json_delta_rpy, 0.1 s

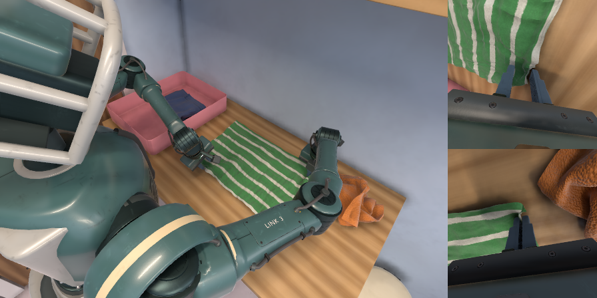R 649 -211 780, 14 3 -99, 0 -100 -3, 3. L 401 95 797, 40 10 -91, -92 1 -40, 29. Base. Camera 29 -351 1475, 50 47 -72, 70 -72 2

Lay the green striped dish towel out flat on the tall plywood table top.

{"right": {"grip": 0.00}, "left": {"position": {"x": -3.2, "y": 3.2, "z": 1.2}, "rotation": {"roll": -1.4, "pitch": -1.7, "yaw": -0.8}}}
